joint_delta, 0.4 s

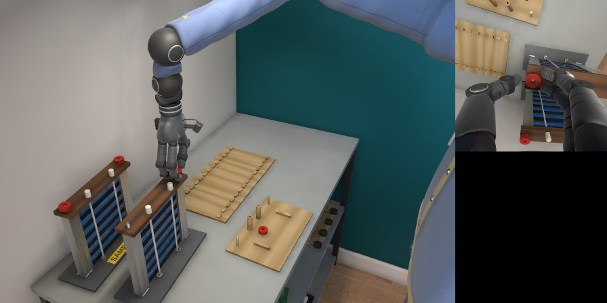R joints 103 28 -114 95 -71 10 56, 808 -135 273, -1 0 -100, -17 99 0, 36, tips 0 -30 176, 15 29 178, -15 30 178. Torso joints 866. Base. Camera 217 637 907, 41 -75 -52, -88 -47 -2

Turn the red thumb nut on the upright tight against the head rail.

R503500498501500502501483t500511497i500491497m500490497 B500500500
